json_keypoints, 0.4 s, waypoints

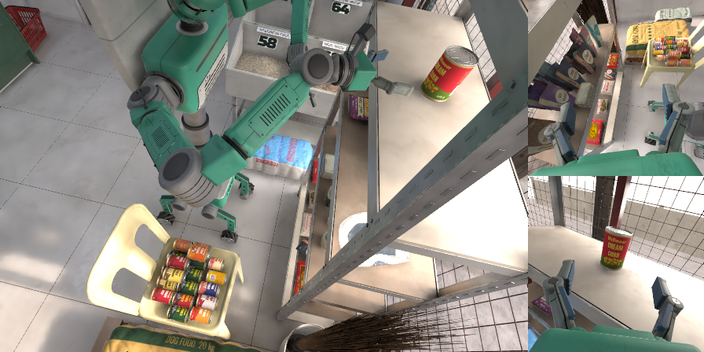R 640 -194 1455, 89 45 -10, 46 -89 1, 108. L 439 90 1018, 28 -73 -62, -94 -35 0, 116. Base. Camera 451 -815 1844, -6 54 -84, 96 26 9
{"right": {"points": [533.7, -248.8, 1466.4, 611.0, -137.7, 1454.5, 669.2, -251.2, 1455.3]}, "left": {"points": [405.3, 178.5, 1092.8, 375.0, 66.5, 1018.3, 502.3, 114.5, 1018.4]}, "base": [0.0, 0.0, 0.000]}

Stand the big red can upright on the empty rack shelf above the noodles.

{"right": {"points": [499.3, -267.3, 1471.8, 576.4, -156.1, 1459.4, 634.5, -269.6, 1459.0]}, "left": {"points": [405.6, 178.9, 1092.6, 375.4, 66.8, 1018.1, 502.6, 114.9, 1018.3]}, "base": [-0.1, 0.1, 0.000]}
